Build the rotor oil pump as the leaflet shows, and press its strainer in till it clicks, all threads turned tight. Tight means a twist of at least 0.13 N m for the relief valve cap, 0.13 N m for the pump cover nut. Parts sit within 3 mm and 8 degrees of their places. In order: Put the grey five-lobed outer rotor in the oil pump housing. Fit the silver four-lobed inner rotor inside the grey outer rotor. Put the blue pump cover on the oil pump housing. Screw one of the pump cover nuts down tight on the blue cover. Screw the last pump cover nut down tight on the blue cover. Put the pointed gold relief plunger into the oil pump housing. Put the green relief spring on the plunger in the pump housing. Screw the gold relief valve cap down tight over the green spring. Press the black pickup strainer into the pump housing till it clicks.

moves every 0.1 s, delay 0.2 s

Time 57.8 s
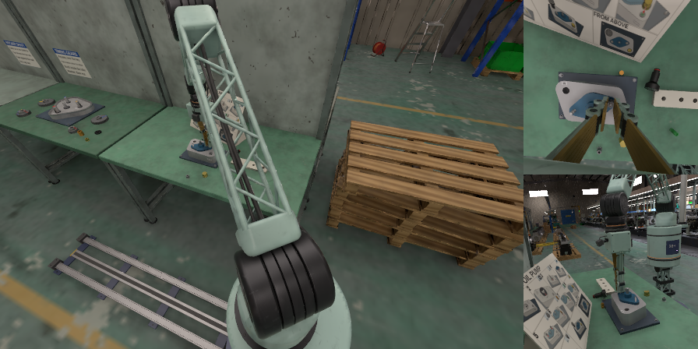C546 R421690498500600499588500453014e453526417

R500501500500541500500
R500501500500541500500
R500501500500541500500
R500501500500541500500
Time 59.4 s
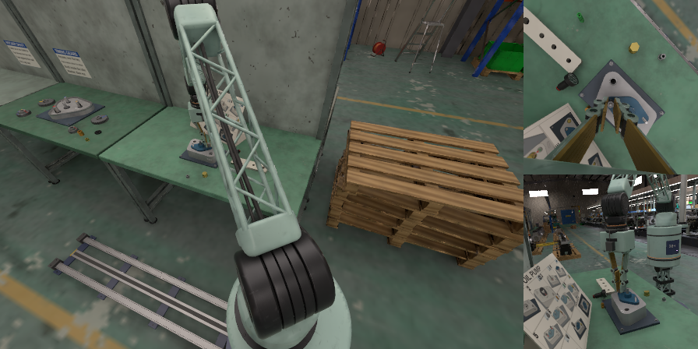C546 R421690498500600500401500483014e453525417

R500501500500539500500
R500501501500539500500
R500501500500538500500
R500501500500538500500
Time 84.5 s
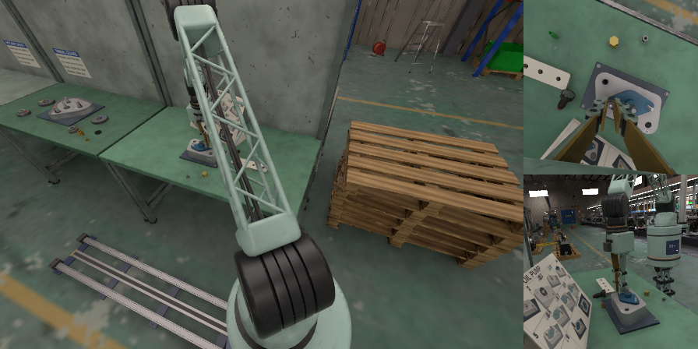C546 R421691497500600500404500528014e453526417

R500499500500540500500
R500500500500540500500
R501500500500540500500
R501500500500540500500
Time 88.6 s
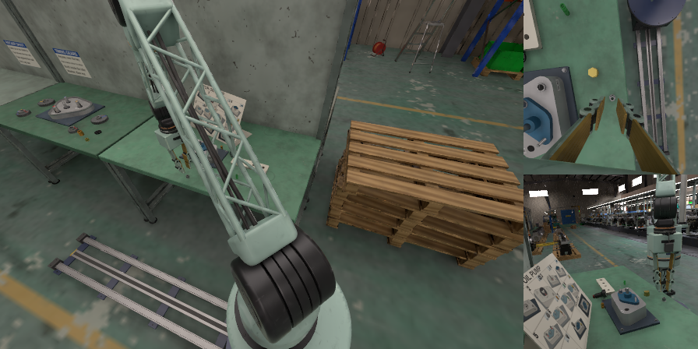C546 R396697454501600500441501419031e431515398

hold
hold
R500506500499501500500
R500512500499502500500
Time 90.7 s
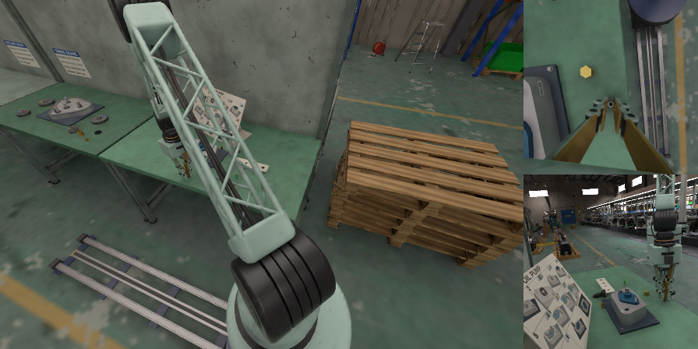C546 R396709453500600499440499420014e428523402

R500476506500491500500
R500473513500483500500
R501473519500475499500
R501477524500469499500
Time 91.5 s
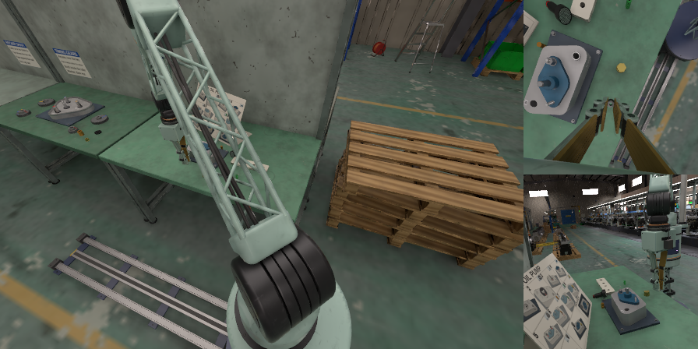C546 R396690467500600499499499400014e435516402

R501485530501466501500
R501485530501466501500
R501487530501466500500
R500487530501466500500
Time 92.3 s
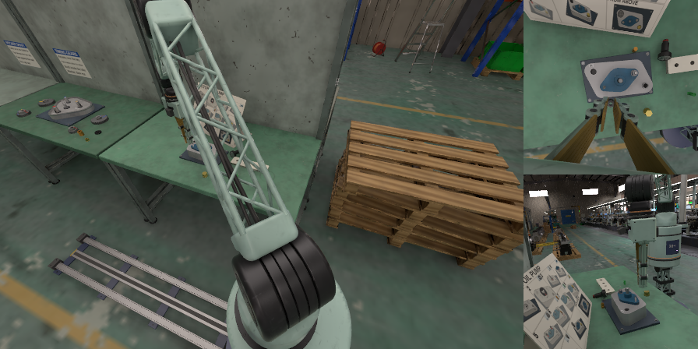C546 R396678492501600499583499444014e439522408

R500515513502489500500
R500513505
R500507500
hold
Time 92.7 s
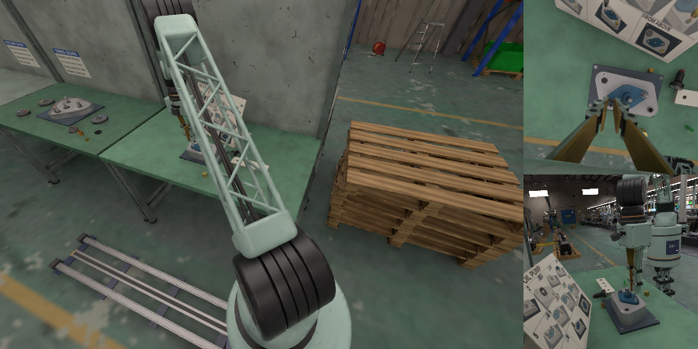C546 R397683500501600499594499466014e440531413

hold
hold
R500504500499500500500
R500508499499500501500
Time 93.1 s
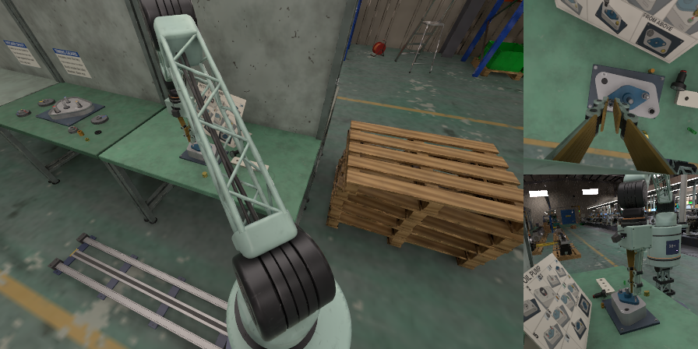C546 R397684500501600501594500465014e440531413

R500511499499500501500
R500510499
R500509500
R500508500
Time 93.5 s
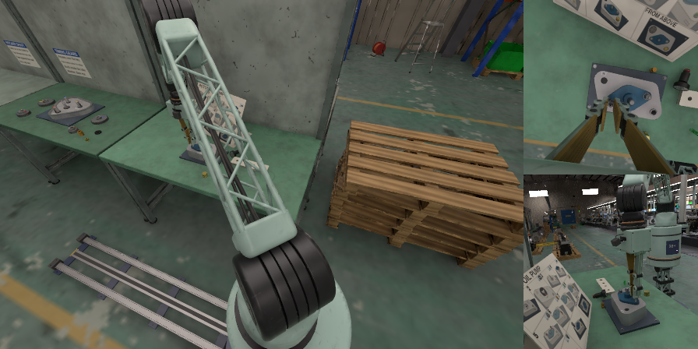C546 R397687500500600499594500466014e439533415

hold
hold
R500502500500517500500
R500502500500534500500
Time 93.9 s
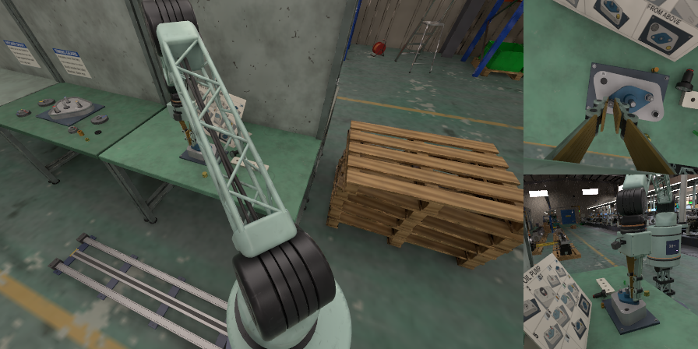C546 R397690500500600500594500465014e439535415

R500502500500541500500
R499502500500541500500
R499502500500541500500
R499502500500541501500
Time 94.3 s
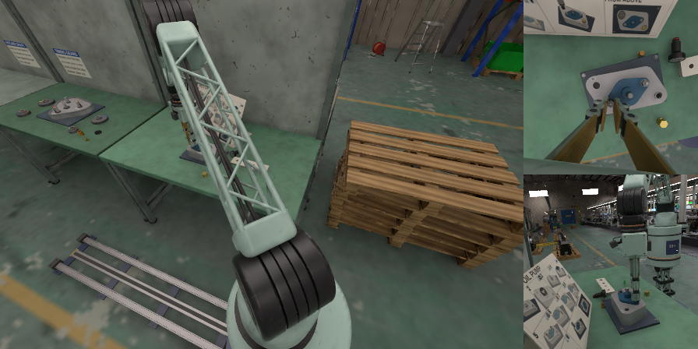C546 R397690500500600500567500426014e439535415

R500502500500541501500
R500501500500541500500
R500501500500541500500
R500502500500541500500
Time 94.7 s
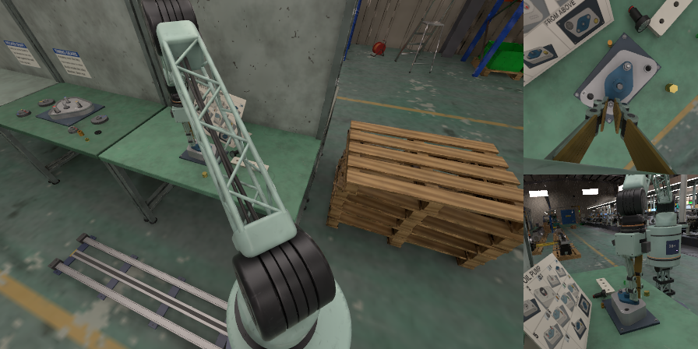C546 R396690500499600500511500401014e439534415

R500502500499541500500
R500502500500540500500
R500502500500540501500
R500501500500541501500
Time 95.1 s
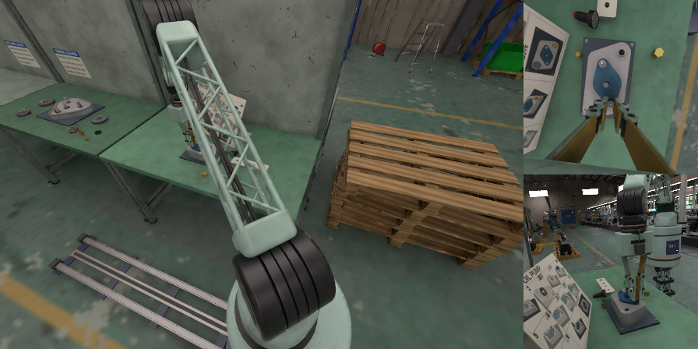C546 R397690500500600500451500413014e439534415

R500501500499541500500
R500501500500541500500
R500502500500540500500
R500502500500540501500
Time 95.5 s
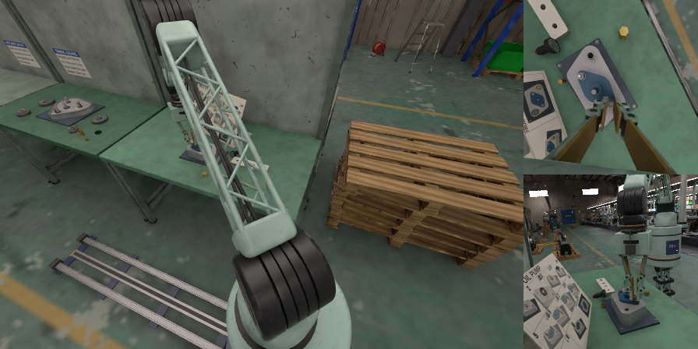C546 R397690500500600501407500464014e439534415

R500501500500541500500
R500501500500541500500
R500501500500540501500
R501501500500540501500
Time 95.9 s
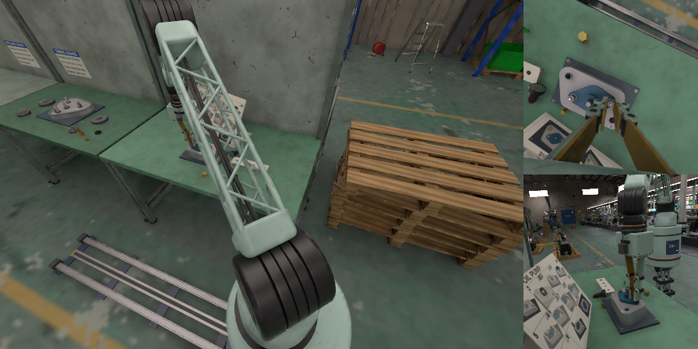C546 R397690500501600501402500518014e439534415

R500501500499540500500
R500501500499540500500
R500501500500540501500
R500501500500540500500
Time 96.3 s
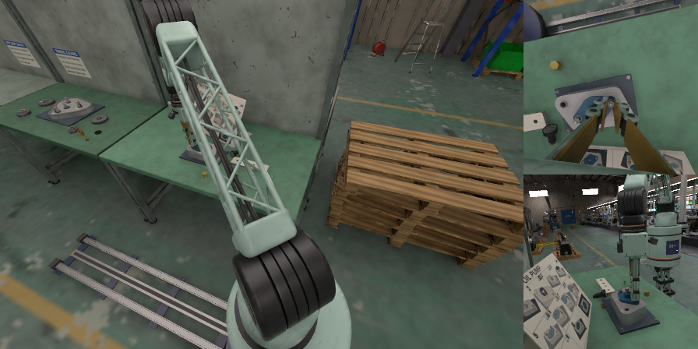C546 R397690500501600500430500571014e439535415

R500501500500540500500
R500501500500541500500
R500501500500541500500
R500501500500540500500
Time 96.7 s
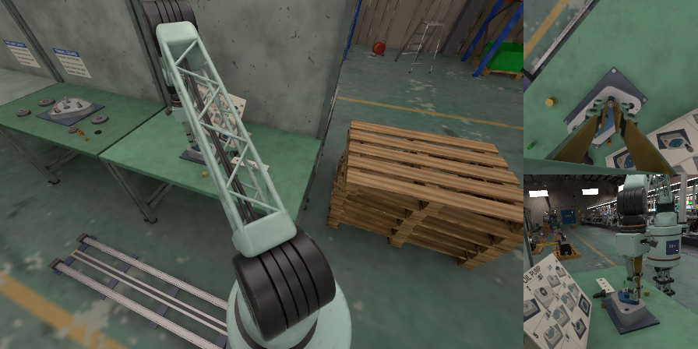C546 R397690500501600500492500600014e439535416

R500501499501540500500
R500501499500540500500
R500501499500540500500
R500501500500537500510
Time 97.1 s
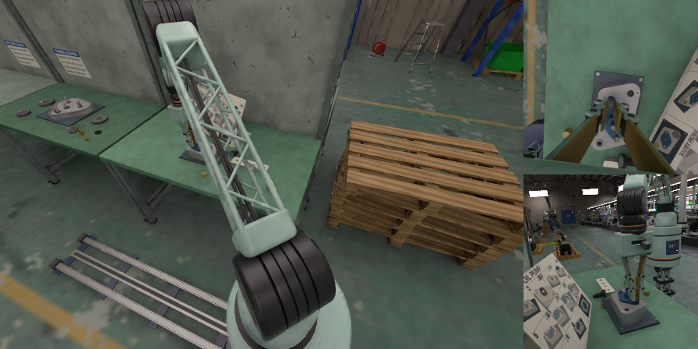C546 R397690500501600500545500589014e439535415

R500501500500523500508
R500501500500508500500
hold
R500500500500496500500
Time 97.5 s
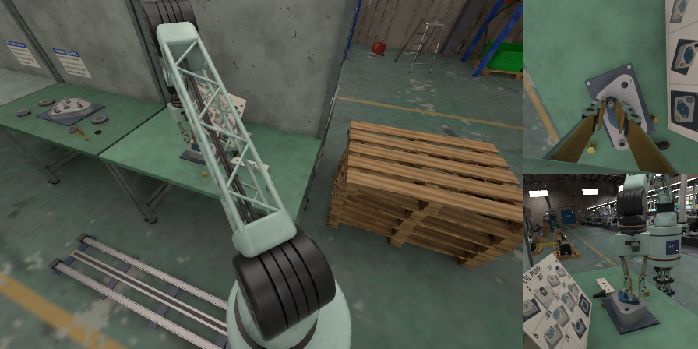C546 R397690500500600499579500562024e439535415

R500500500500482500500
R500500500500467500500
R500500500500460500500
R500500500500459500500
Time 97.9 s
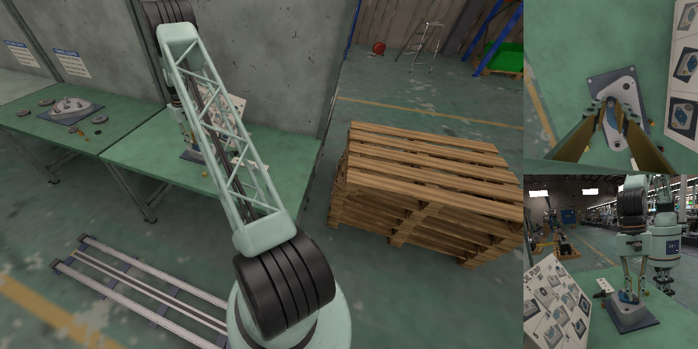C546 R397690500501600500566500575022e439535415

R500500500500460500500
R500499500500460500500
R500500500500459500500
R500500500500459500500
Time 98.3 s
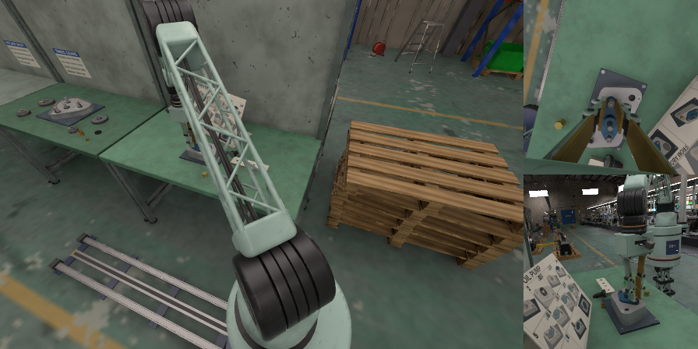C546 R397690500501600500502500600022e439535415

R500500500500460500500
R500500500500460500500
R500500500500459500500
R500499501500459500500
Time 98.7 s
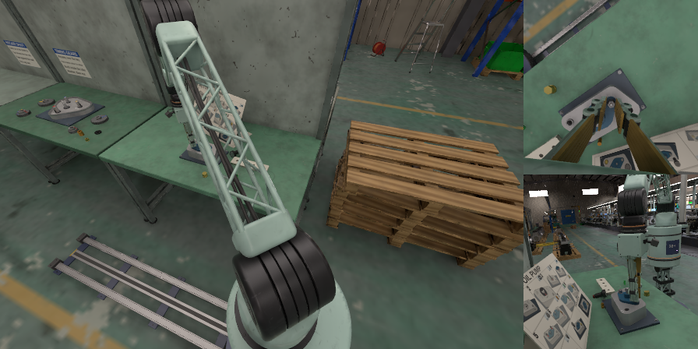C546 R397690500500600500450500587022e439535415

R500499501500460500500
R500500500500460500500
R500500500500460500500
R500500500500459500500
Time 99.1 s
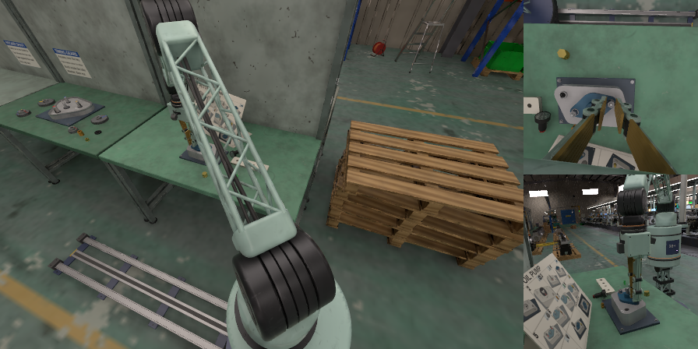C546 R397690500500600501409500541022e439534415

R500500500500459500500
R500500500500460500500
R500500500500460500500
R500499500500460500500
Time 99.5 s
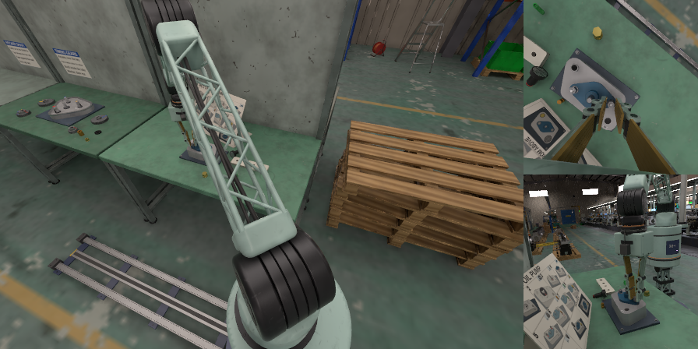C546 R397690500500600501402500480022e439534415

R500500500500460500500
R500500500500459500500
R499500500500459500500
R499500500500460500500
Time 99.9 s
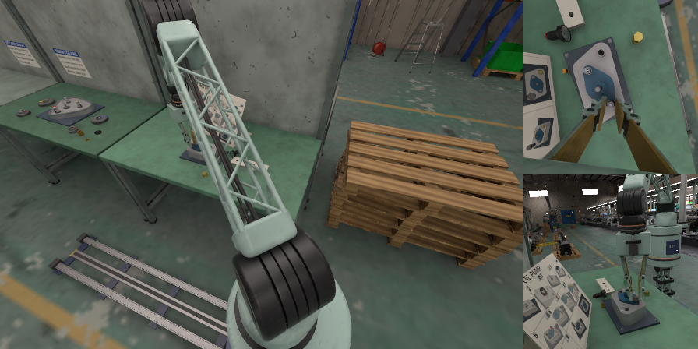C546 R397690500499600500432500427022e439534415

R500500500500460500500
R501500500500460500500
R500500500500460500500
R500500500500459500500
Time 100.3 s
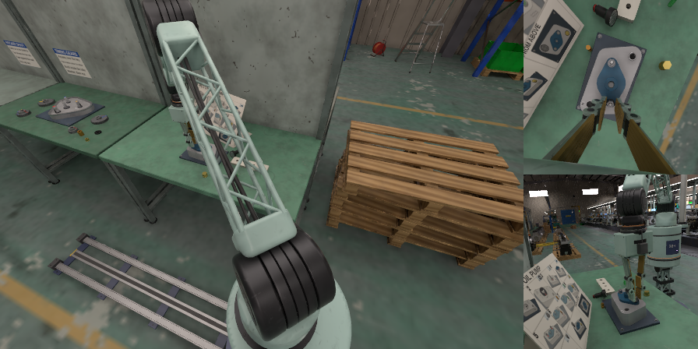C546 R397690500499600500488500401022e439535415

R500500500500459500500
R500500500500460500500
R500500500500460500500
R500500500500459500500
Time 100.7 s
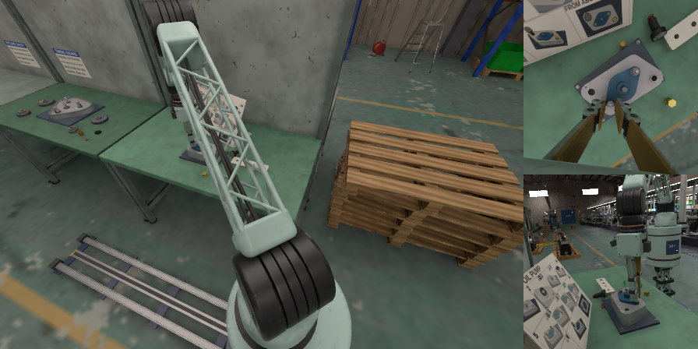C546 R397690500500600499548500412022e439535416

R500500500500459500500
R500500500500467500500
R500500500500484500500
hold
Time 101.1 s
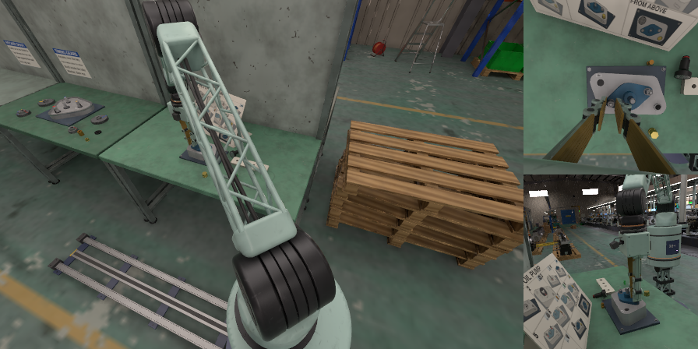C546 R397690500500600499590500456022e439535416

hold
R500500500500501500478
hold
hold
